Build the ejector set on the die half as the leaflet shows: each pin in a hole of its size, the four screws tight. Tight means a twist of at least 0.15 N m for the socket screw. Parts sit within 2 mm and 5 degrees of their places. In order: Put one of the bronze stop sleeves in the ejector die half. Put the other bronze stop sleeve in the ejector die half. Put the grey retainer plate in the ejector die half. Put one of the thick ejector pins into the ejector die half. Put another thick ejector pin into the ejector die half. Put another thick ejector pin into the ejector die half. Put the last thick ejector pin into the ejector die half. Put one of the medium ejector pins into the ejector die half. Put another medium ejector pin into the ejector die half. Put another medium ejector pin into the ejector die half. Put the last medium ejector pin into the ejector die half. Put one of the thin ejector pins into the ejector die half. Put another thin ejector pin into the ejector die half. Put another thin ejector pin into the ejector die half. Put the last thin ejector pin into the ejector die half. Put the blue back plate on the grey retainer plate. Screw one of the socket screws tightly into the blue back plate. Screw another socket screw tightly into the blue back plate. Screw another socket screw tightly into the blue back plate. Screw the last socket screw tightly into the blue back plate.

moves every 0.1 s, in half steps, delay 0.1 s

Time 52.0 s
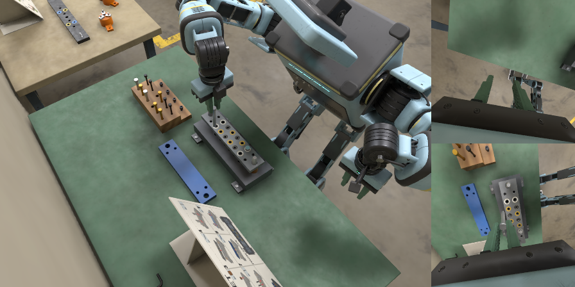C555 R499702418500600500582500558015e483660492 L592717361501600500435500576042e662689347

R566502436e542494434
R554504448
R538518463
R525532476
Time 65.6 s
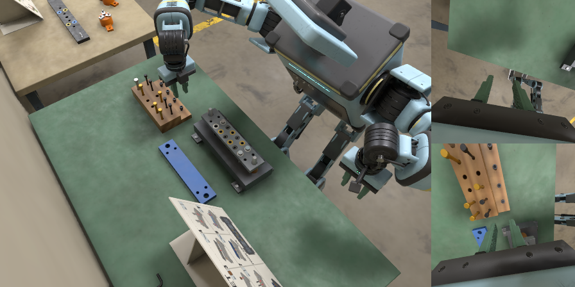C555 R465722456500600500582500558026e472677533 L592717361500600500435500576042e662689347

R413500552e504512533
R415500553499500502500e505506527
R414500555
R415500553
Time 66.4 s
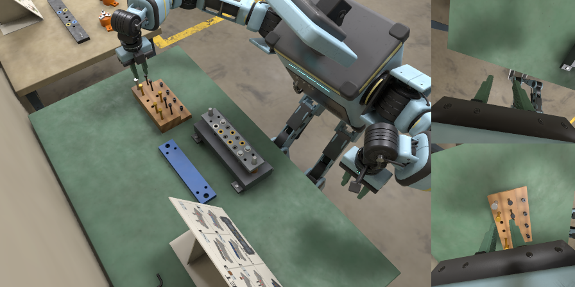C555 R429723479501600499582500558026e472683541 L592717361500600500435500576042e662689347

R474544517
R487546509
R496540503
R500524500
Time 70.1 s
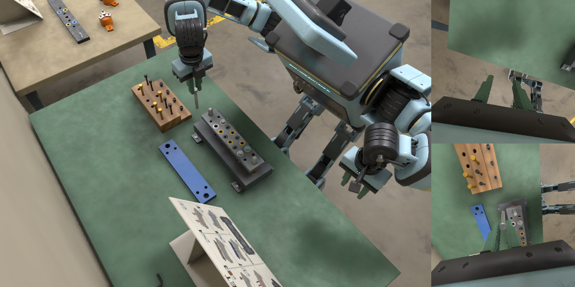C555 R484702438499600500582501558015e476664514 L592717361501600500435500576042e662689347

R561504456e514488451
R542518467e508498464
R527532480e501506479
R515538492e496510489
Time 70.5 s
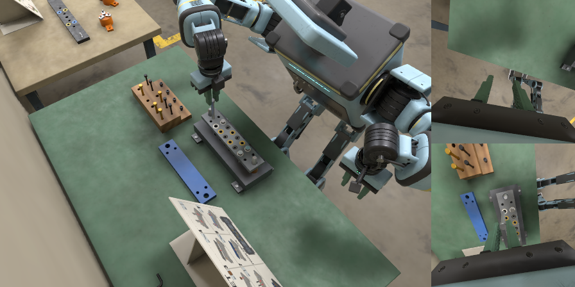C555 R496705429499600500582500558015e479661504 L592717361500600500435500576042e662689347

R505536498
R500522500
hold
hold
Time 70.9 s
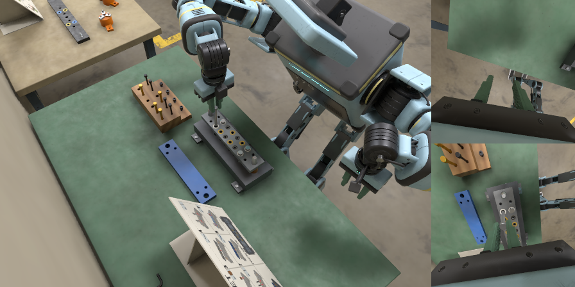C555 R497711428499600500582501558015e478663502 L592717361500600500435500576042e662689347

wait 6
R498500499
hold
hold
hold
R501502498
R501506498
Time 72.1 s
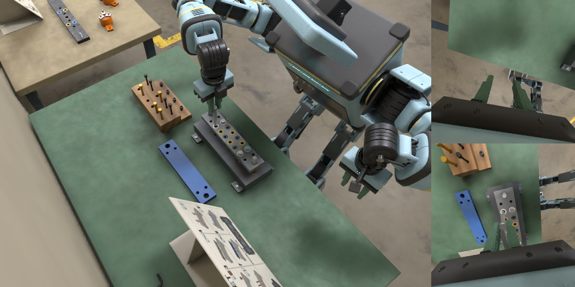C555 R497711428499600500582501558015e478663502 L592717361500600500435500576042e662689347

R500512500
R500518500
R500532500
R500544500
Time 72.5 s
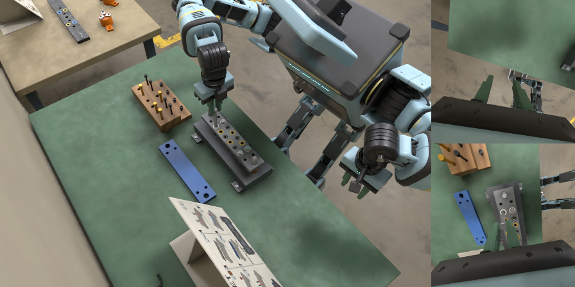C555 R497713428499600500582501558015e478664502 L592717361500600500435500576042e662689347

R500550500
R500552500
R502552501e495514497
R502548501
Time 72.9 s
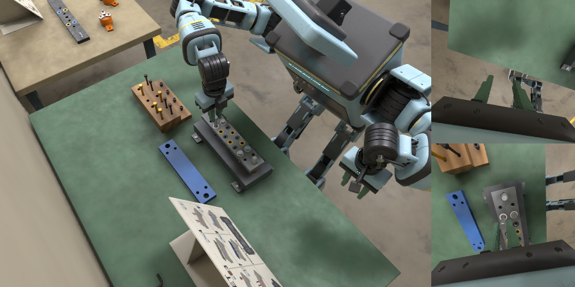C555 R497724428499600500582501558015e475669502 L592717361500600500435500576042e662689347

R500536500
R500524500
R500514500
hold
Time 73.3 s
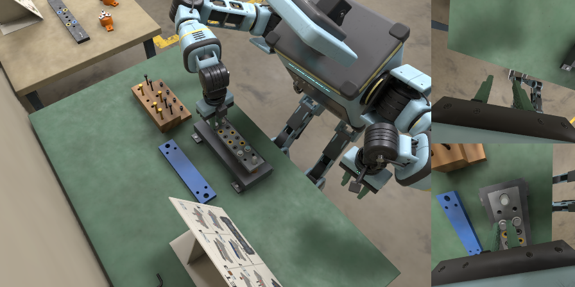C555 R497732428499600500582501558015e474672501 L592717361500600500435500576042e662689347

hold
R500500500500500500510
R500500500500500500505
hold
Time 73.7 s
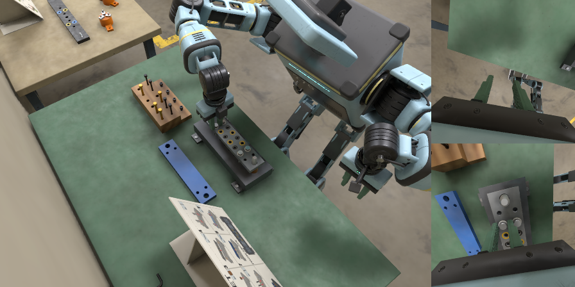C555 R497733428499600500582501558024e474672501 L592717361500600500435500576042e662689347

hold
R500490500
R500470500
R484456506500500500504
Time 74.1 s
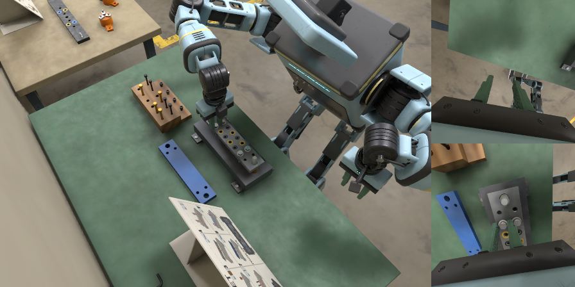C555 R497731428499600500582501558020e474672501 L592717361500600500435500576042e662689347

R457452517
R430464526
R412484531
R404496534e490512544
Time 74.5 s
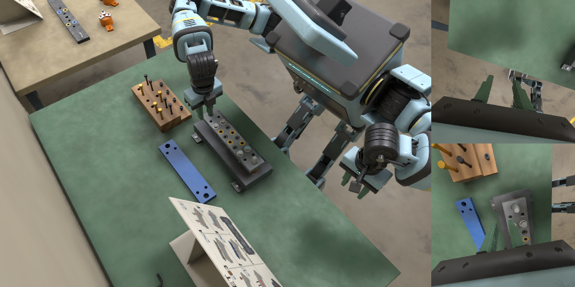C555 R486723432499600500582501558024e474670507 L592717361500600500435500576042e662689347

R406500535e492512540
R405500537e492514536
R403502536e493516530
R412506531e495514524
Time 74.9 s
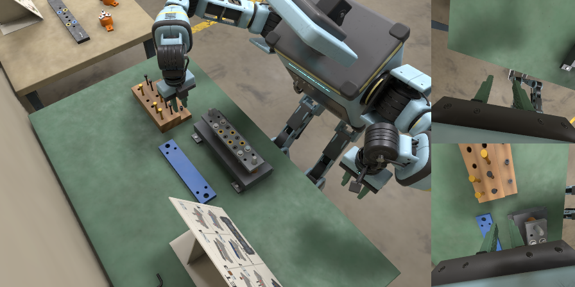C555 R465722440500600500582500558024e472673516 L592717361500600500435500576042e662689347

R428512526
R447522519
R462538515
R478546509
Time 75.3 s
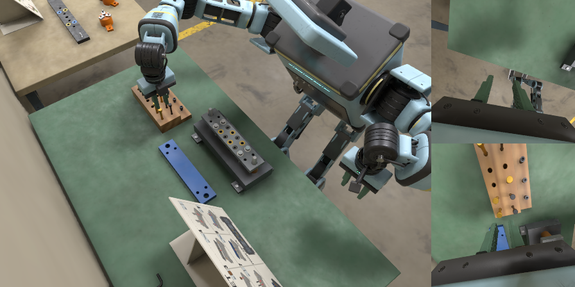C555 R451726445500600500582500558024e471677519 L592717361500600500435500576042e662689347

R491544505
R497532501
hold
hold
